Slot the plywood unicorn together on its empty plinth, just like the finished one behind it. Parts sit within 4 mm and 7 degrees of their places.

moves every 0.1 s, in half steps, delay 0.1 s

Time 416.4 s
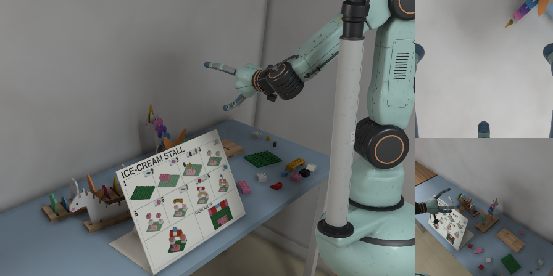C525 R523611588448530580427533440142t500418647i571541647m429541647e624539552

hold
B501502501
B503506505
B506512509
B509518513
B511523517
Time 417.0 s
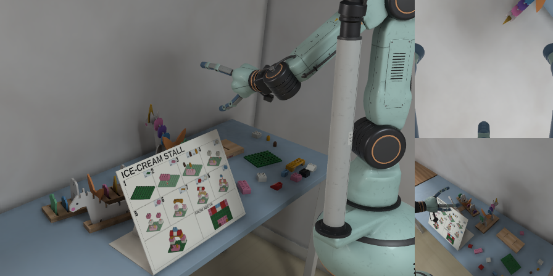C525 R518611585446530579429533438142t500418647i571541647m429541647e619539551

B513528521
B515531524
B516534526
B516535526
B517536527
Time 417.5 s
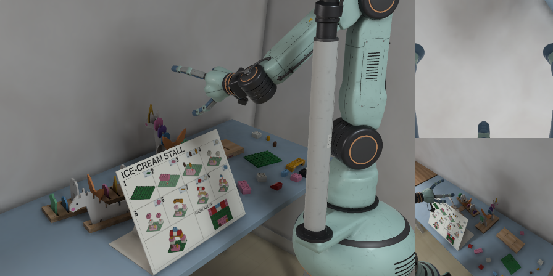C525 R495611572439530573434533432142t500418647i571541647m429541647e599539548

B517535526
B516533525
B514530523
B513528521
B511524518
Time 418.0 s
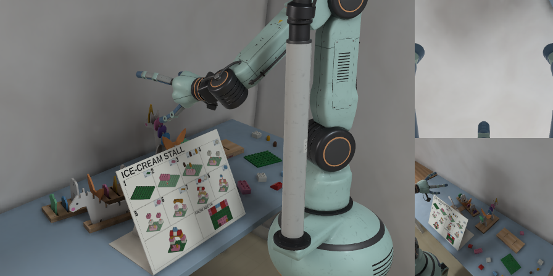C525 R473611555432530567442533426142t500418647i571541647m429541647e580539542

B509518514
B506512510
B503506505
hold
hold
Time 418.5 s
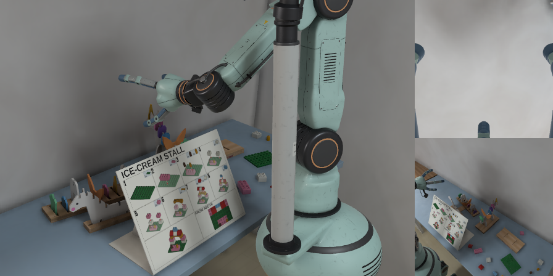C525 R467611551430530565443533425142t500418647i571541647m429541647e574539540

hold
hold
hold
R479514507497502497500t500505500i495497500m505497500
R457532516492504494500t500512500i490494500m510494500
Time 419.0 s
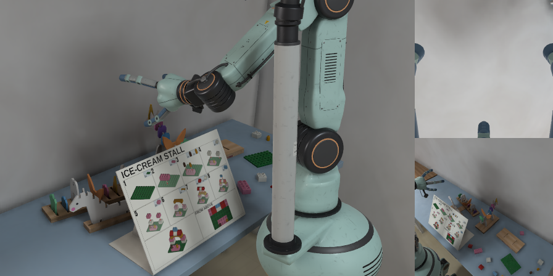C525 R466612551431531566443533425142t500419647i569540647m431540647e572539539

R439552523486508491500t500511500i490494500m510494500
R433562525482510487500t500509499i491495499m509495499
R433568525476512484500t500506500i491495500m509495500
R436568525472514482500t500505500i490495500m510495500
R440566524472516482500t500506500i490494500m510494500
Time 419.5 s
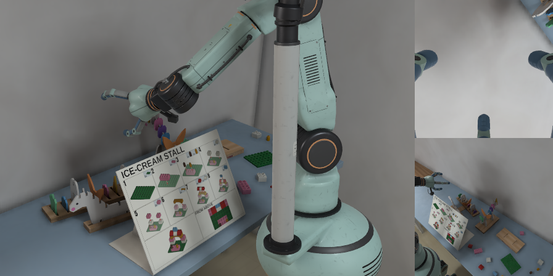C525 R449630558443551565439527425110t500434647i553531647m447531647e551543535

R441564523471516484500t500507500i490494500m510494500
R444560520469514485500t500508500i490494500m510494500
R446558521469514485500t500508500i490494500m510494500
R449560521469514485500t500508500i490494500m510494500
R447562523469514488500t500509500i490494500m510494500
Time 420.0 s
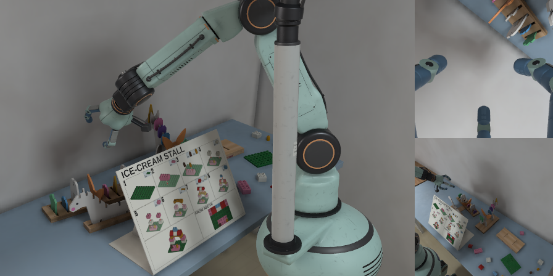C525 R434648564462575554431516429079t500446647i538522647m462522647e531552536

R444564523469514488500t500509500i489494500m511494500
R443568524468514489500t500511500i489494500m511494500
R441574526469514491500t500512500i489494500m511494500
R440578527472514494500t500512500i490494500m510494500
R440580527476510495500t500512500i495497500m505497500
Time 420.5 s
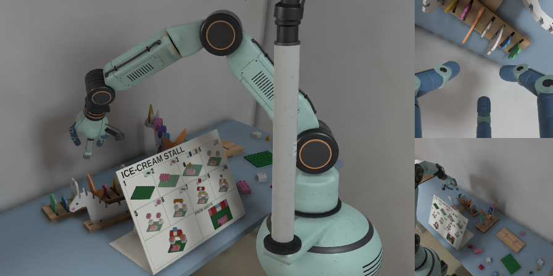C525 R419668570477591534422504437043t500463647i523513647m477513647e510569543

R446578524483506497500t500513500i496497500m504497500
R459566520492504500500i499499500m501499500
R473550515t500507497i489493495m512493495
R488526508t500504500i499500500m501500500
R497508503t500507498i491495496m509495496
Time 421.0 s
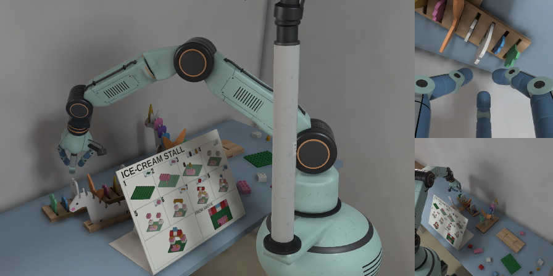C525 R409684575479594527420500440021t500478645i515508645m486508645e499585547

Rt500501501i504503502m496503502
hold
R500502500i505503502
R498514504
R497528508500500497500
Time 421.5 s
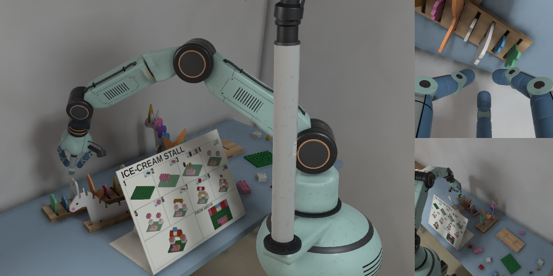C525 R409686575479594527420500439026t500479646i518510646m482511647e499586548

R498540513
R497546514
R497546514
R494546514501502499500
R493542513
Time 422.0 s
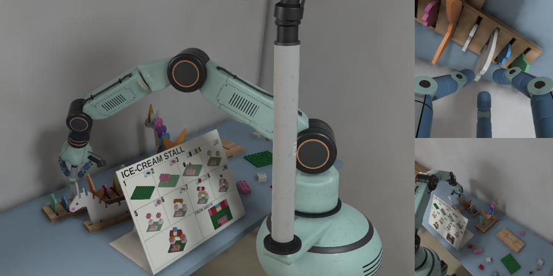C525 R408697579481594528420501440026t500479646i518511647m482511647e495594550

R493536510500500500500t500504500i496498500m504497500
R494524508
R497516506t500504500i496497500m505497500
Rt500504500i496497500m505497500
Rt500504500i496497500m505497500
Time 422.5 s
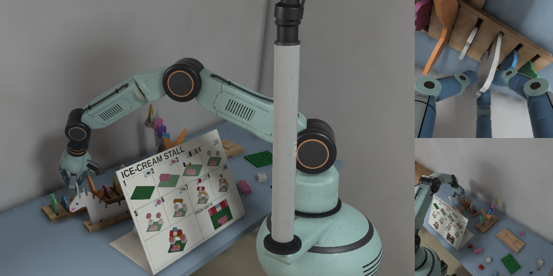C525 R407703580481594527420501440015t500484646i514508647m487508647e493599551

Rt500504500i495498500m505497500
Rt500504500i495498500m505497499
Rt500499500i495497500m501499499
Rt500499500i495497500
Ri495496499
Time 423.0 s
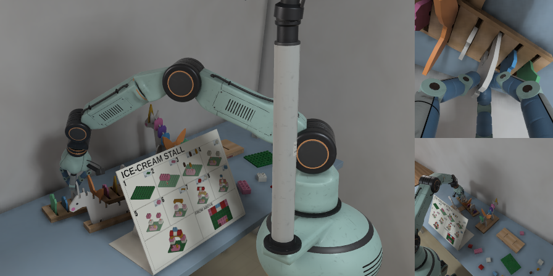C525 R407703580481594528420501440007t500485647i508505647m491506647e493599551

Rt500512494i487492491m513492492
R500498500t500523487i476485479m526485481
R500488500t500530481i469481468m533481470
R501472501
R506454506i470482470
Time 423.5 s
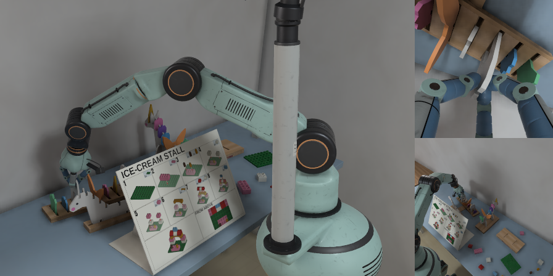C525 R407700580481594528420501440000t500489646i504504646m494504645e494597551

R514440512t500527482
R529430525
R543424539
R554424551
R560428554
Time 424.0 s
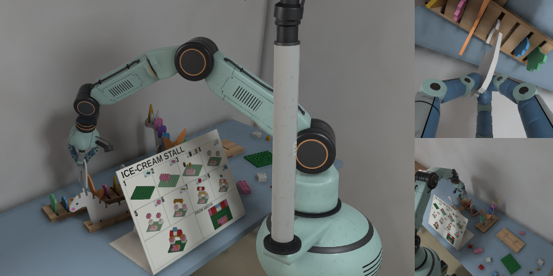C525 R416681589480594528420501440000t500489646i504504646m494504645e503581554

R564434558499498499500
R567438561
R567444561
R568448562501498499500
R569452564
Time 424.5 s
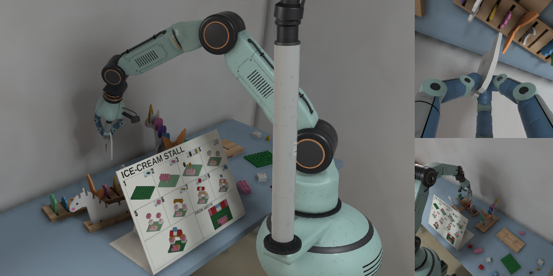C525 R436663607480594527421501438000t500489646i504504646m494504645e519566559

R571454565
R571456565
R572458567500498500500
R573462568
R575464570
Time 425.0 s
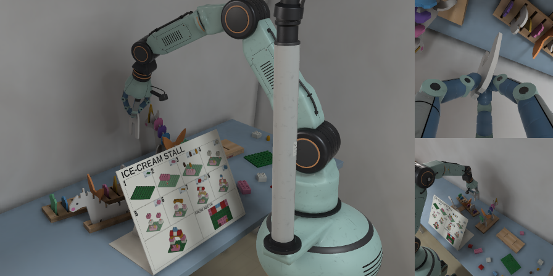C525 R455652626479594527422500437000t500489646i504504646m494504645e533557563

R573468568500498500500
R575472570
R576476571501498499500
R576478571
R576480571
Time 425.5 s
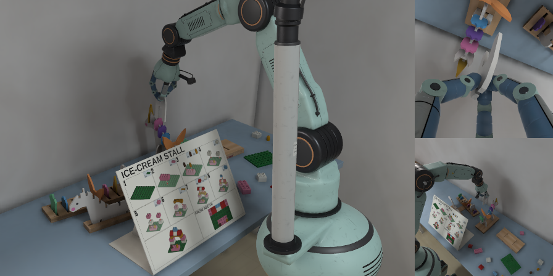C525 R476645645479594526423501436000t500489646i504504646m494504645e543554567

R576484571500498500500
R579490574
R579494574
R580500573501498499500
R578506572
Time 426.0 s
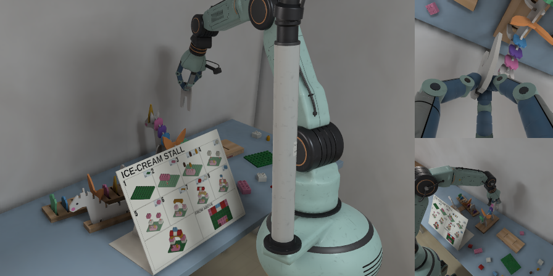C525 R495643663478594526424500435000t500489646i504504646m494504645e550555575

R578514572
R576522571500500500500
R575530570500498500500
R572540567
R568554562
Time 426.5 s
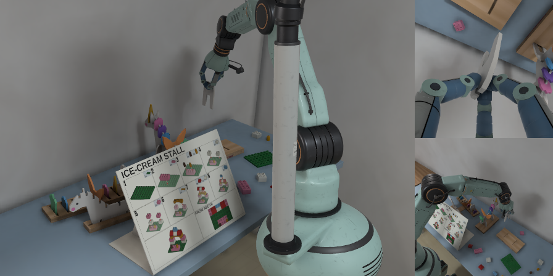C525 R516650683477594525425500433000t500489646i504504646m494504645e555562588

R561564558
R554576554501498499500
R546584545
R535592533
R528596526501500501500
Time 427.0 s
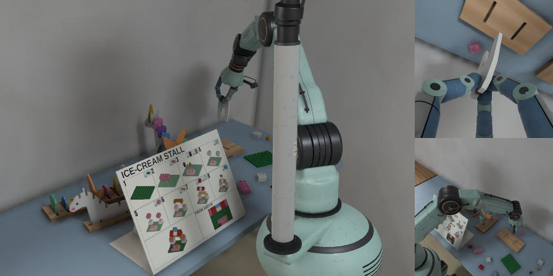C525 R530672696478594525426500433000t500489646i504504646m494504645e559575602

R519596517
R512594510
R506578506
R501558501
R500530500
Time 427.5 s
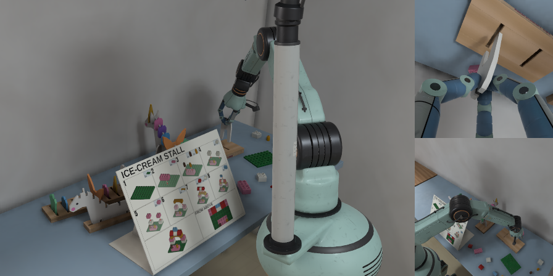C525 R533694698477594525426500433000t500489646i504504646m494504645e559587610

hold
hold
hold
R499506499501500499500
R499512496503502497500
R497516494504502499500
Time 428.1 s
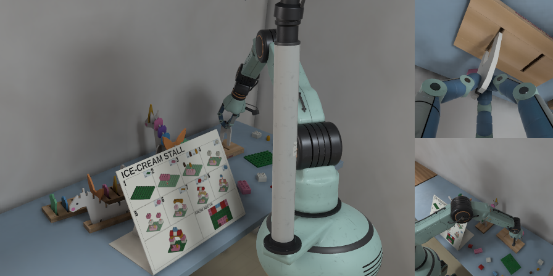C525 R533696698478594526426501433000t500489646i504504646m494504645e558588610

R497516497504500499500
R499516499
R500514500
R500514500
R500512500
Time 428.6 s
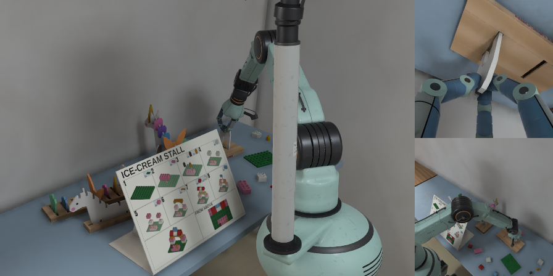C525 R533700698479594528426503433000t500489646i504504646m494504645e558589611

R500508500
hold
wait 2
Rt500514492i483489487m517490488
R499498499t500500499i499500500m501500500
Rt500498500i502501500m498501500
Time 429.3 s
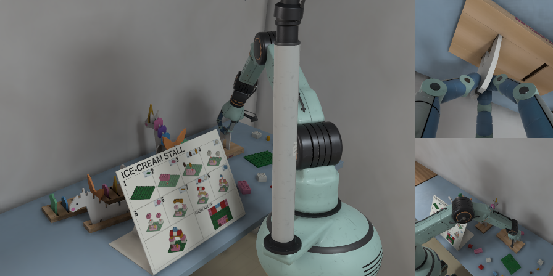C525 R533702698479594528426503433002t500487646i505504646m494505645e557590611

Rt500497500i503502500m497502500
Rt500491500i511506500m491505500
Rt500490500i511505500m491505501
Rt500494500m492504501
Rt500500501
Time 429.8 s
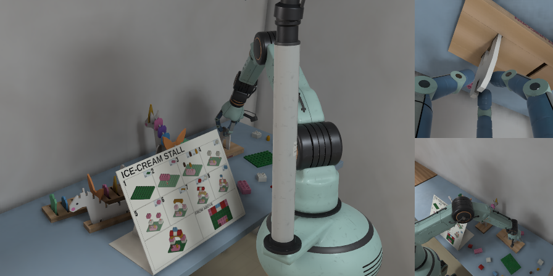C525 R532701697479594528426503433025t500477646i517510646m484510646e557590611

Rt500502500i502501500
Rm498500500
Ri501500500m499500500
hold
hold
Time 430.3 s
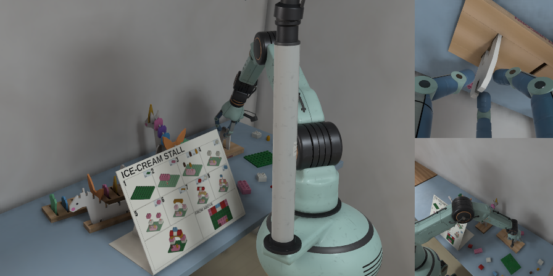C525 R532701697479594528426503433026t500479646i518511646m482511646e557590611

hold
hold
R506476492
R510450482
R505430468
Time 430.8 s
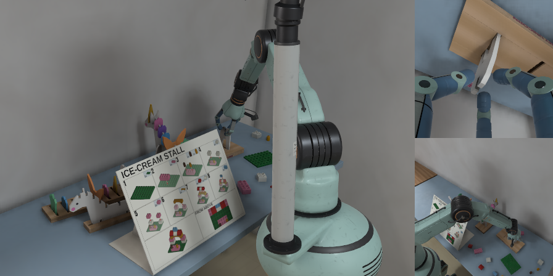C525 R534694695479593529426503433026t500479646i518511646m482511646e558585608

R493426455
R477430441499502499500
R465438431
R454448425
R445460425
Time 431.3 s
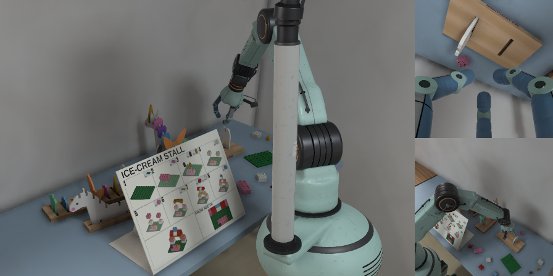C525 R525677677479593529425504434026t500479646i518511646m482511646e556567593

R440466422497502500500
R439472425
R438478426499502501500
R434482425499502501500
R431484425497502500500
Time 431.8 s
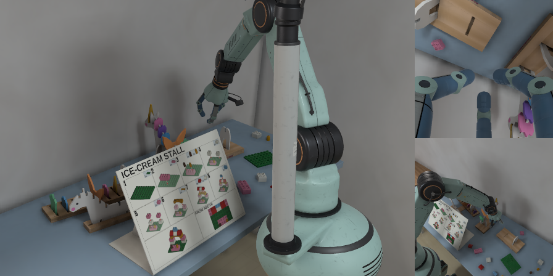C525 R508670657480594529423503436026t500479646i518511646m482511646e551557578

R431486425497502500500
R430490426
R431494428499502501500
R428498428
R425502428497502500500
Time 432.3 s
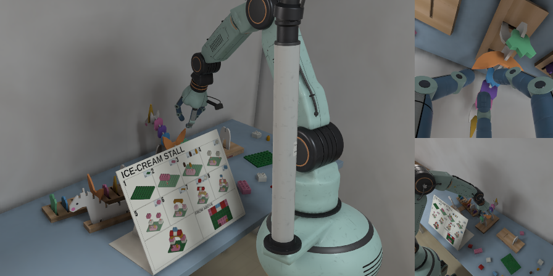C525 R491668638480594528422503437026t500479646i518511646m482511646e545553568

R425504430497502500500
R427508432499502501500
R427512432499502501500
R425516433499502501500
R425522436499502501500
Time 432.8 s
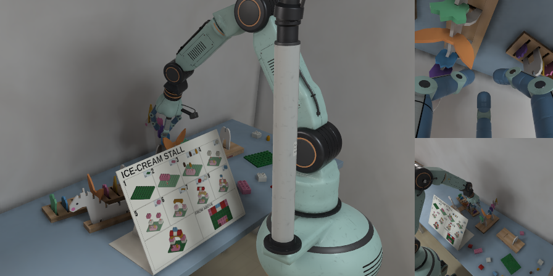C525 R470671619481594528421502439026t500479646i518511646m482511646e536555563

R425528439499502501500
R423538443
R426546452
R433558465499502501500
R445564478
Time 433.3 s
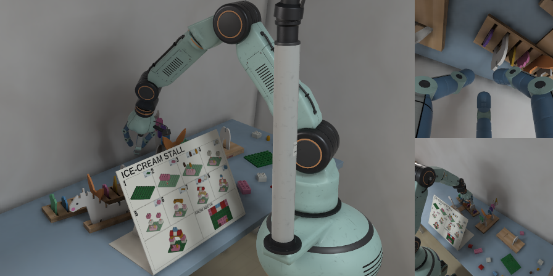C525 R450682605481594528420502440026t500479646i518511646m482511646e522564561

R462562492
R479550504
R493528507
R498508504
hold
